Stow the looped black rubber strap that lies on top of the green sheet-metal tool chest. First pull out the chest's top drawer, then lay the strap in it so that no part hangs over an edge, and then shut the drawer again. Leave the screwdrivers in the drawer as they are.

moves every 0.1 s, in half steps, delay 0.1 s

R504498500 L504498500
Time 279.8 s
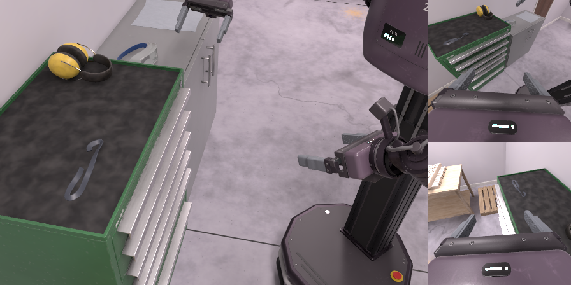C543 R492642505469552420406498534110e573636593 L557641397449554567581504558110e667616363

R504502500 L504502500
R502510500e496510500 L502512500e496514500
R502524500e496524500 L502524500e494528499
R502534500e496534500 L502536500e496538500
R502544500e500540500 L502544500e498542500
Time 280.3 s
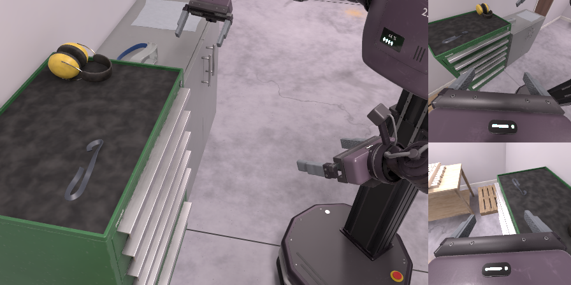C543 R492646505469552420406498534110e573639593 L557645397449554567581504558110e667619363

R504550500e502542500 L504550500e498544500
R504544500e500540500 L504544500e498542500
R504538500e496538500 L504540500e496542500
R502536500e496536500 L502538500e496542500
R502538500e496536500 L502538500e496540500
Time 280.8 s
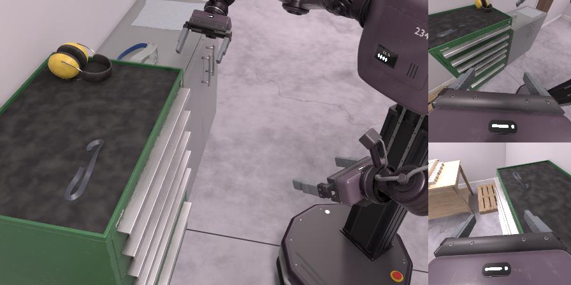C543 R492658505469552420406498534110e573651593 L557657397449554567581504558110e667631363

R502538500e498538500 L502538500e496540500
R504536500e496536500 L504536500e496540500
R504534500e496534500 L504536502e496538500
R504534500e498534500 L504536502e496536500
R502534500e498532500 L502534500e496536500
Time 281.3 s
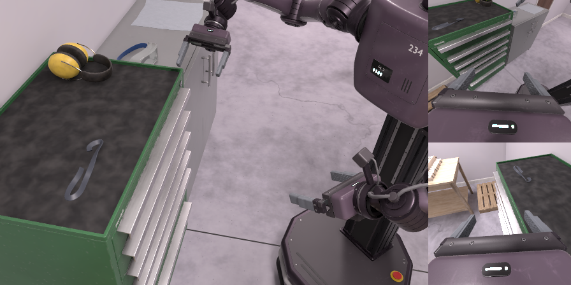C543 R492670505469552420406498534110e573662593 L557669397449554567581504558110e667642363

R502532500e496532502 L502532500e496534500
R502536500e496536502 L502536500e496538500
R502536500e496538500 L502538500e496542500
R504530500e494536499 L502530500e496538500
R504520500e494526501 L504520500e496530500
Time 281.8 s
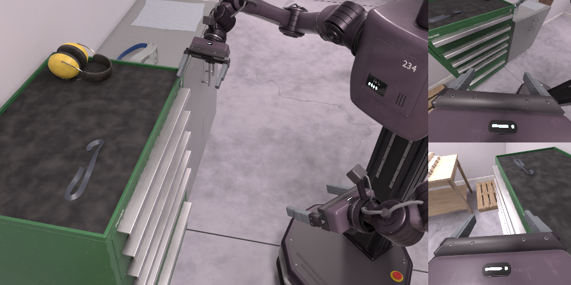C543 R492680505469552420406498534110e573673593 L557680397449554567581504558110e667653363

Re494512499
hold
hold
hold
hold
hold
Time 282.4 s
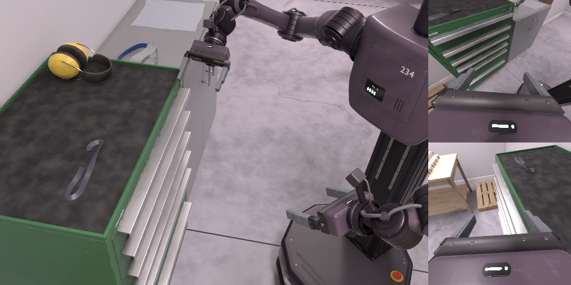C543 R492682505469552420406498534110e572676593 L557681397449554567581504558110e667656363

Le498492498
Le502480496
Le506478499
Le504476496
R502498500 L502500502500500500460
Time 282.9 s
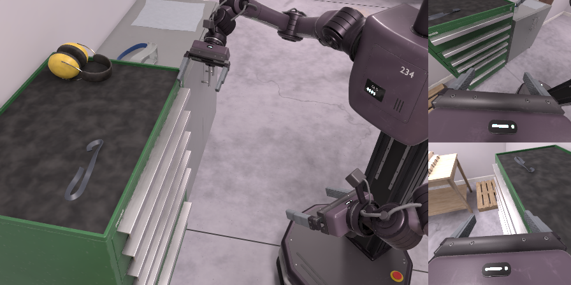C543 R492682505469552420406498534110e572677593 L557681397449554567581504558110e668653362

L495500506504498500460
L491504513510494499460
L482508523516490495500
L473510532523486494500
L465512537527482492467
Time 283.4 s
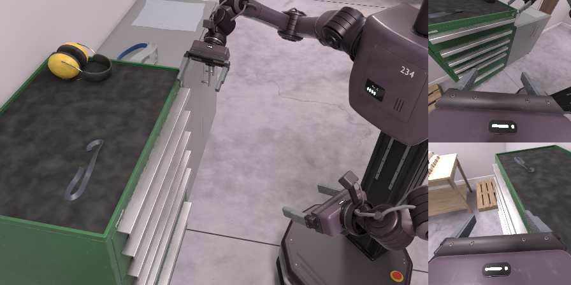C543 R492682505469552420406498534110e572676593 L554683401447549569578496563092e668653362

L463514539531480493500
L462514541531480493500
L464514541531482493500
L464514541531482493500
L463514539531480491500
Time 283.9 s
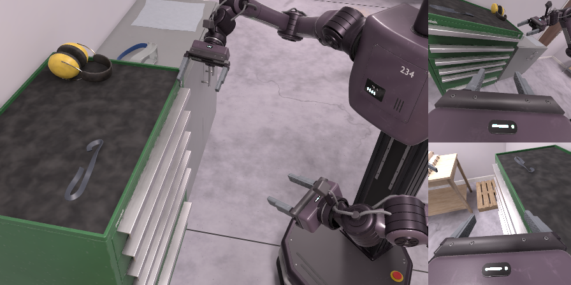C543 R492682505469552420406498534110e572676593 L543687412438533571564470571066e664663364

L463514539529480490500
L463514539529480492500
L463516537531480493500
L465516537531482493500
L463514537531482493500e476540520
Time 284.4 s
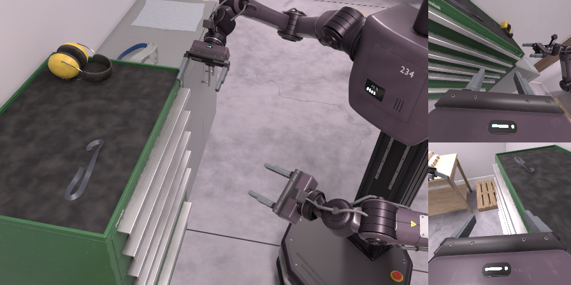C543 R492682505469552420406498534110e572676593 L531691423427519566547444568066e659675368

L463514537531480493500
L463516537529480492500
L465516535529480492500
L465516535531480491500
L463516537531480491500
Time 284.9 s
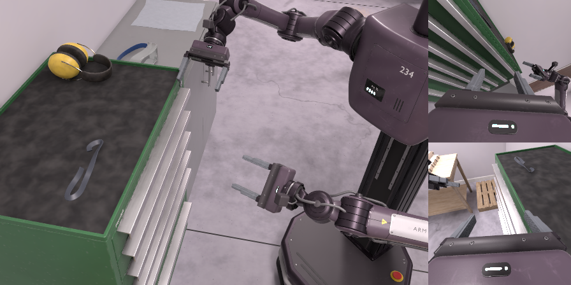C543 R492682505469552420406498534110e572676593 L520696434417507555530423556066e653688375

L463516537529482492500
L465516535529482492500
L465516535531480493500
L465516535531480493500
L465516535531480491500
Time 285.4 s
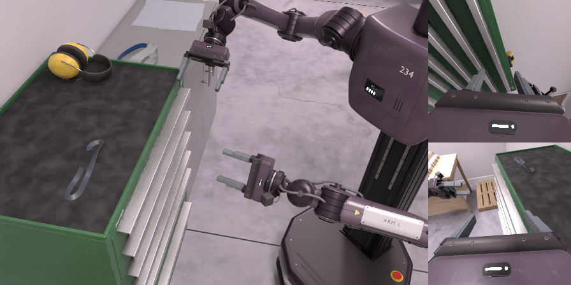C543 R492682505469552420406498534110e572676593 L509701444408500540515407534066e645700388

L461516535529482490500
L455518536529482492500
L447518538529480492500
L430516538527482492500
L415512535523486494500
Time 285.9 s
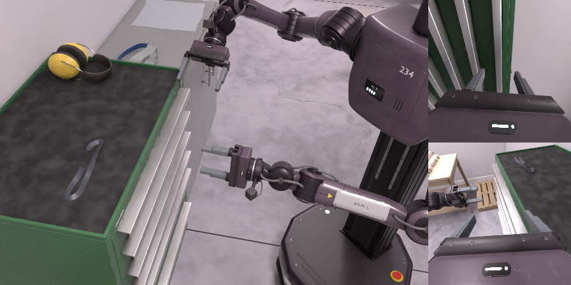C543 R492682505469552420406498534110e572676593 L497706453403499524504401511066e635709408

L407506528512492497500e410468563
L410498518e412452547
L427496512e426452538
L449496508e444456525
L476496502e464466503
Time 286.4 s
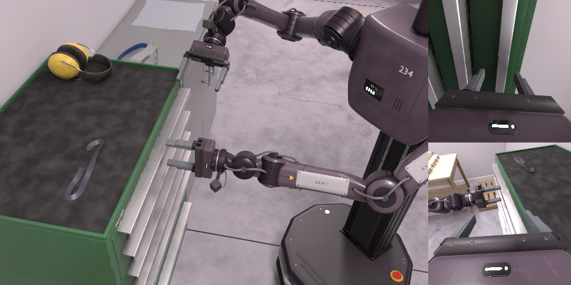C543 R492682505469552420406498534110e572676593 L471708461402500518500400500066e613701424

Le479476486
Le484480481
L502496498500500500460e483478483
L494498501500500500460e478476494
L484498503500500500460e475474514
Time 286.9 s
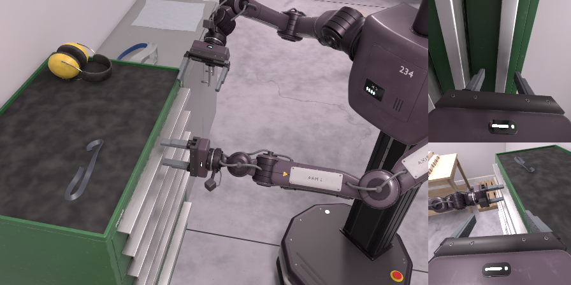C543 R492682505469552420406498534110e572676593 L469708461402500518500400500066e607695421

L486496505
L496496502
L502498498500500500460
L504496498500500500461
hold
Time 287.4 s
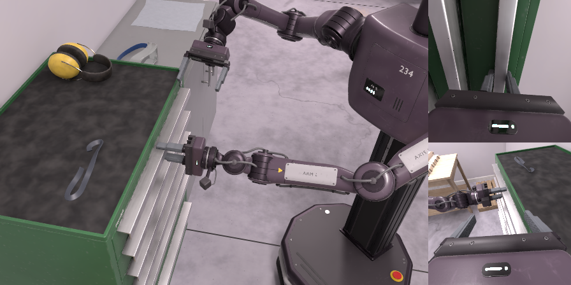C543 R492682505469552420406498534110e572676593 L466706462402499518501400500024e604691423

hold
hold
hold
R499496494498502502500 L514502497
R493492485494506503500 L527500494
R486486473490514505500 L545498492
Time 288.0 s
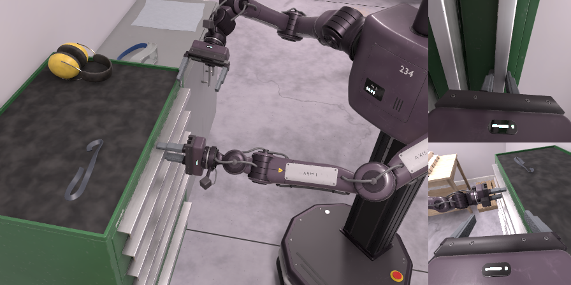C543 R491682505469551420406498535110e572677593 L466706462402499518501400500024e604691422

R479478460485520509500 L567498488
R469474443481524508500 L590498486
R456472432481526508460 L598498482
R442478425488524505460 L596498482
R436484426494520501460 L588498483
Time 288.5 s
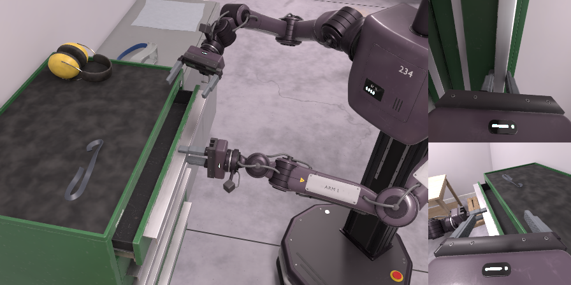C543 R484678494453539421413498550110e570680590 L481707459401500517500400500024e618699408

R452490448498514500500 L565498488
R472494472500508498460 L541498491
R482496480502504498462 L531498495
R484498479502504498500 L531498495
R484496479502504498500e469446491 L533498495
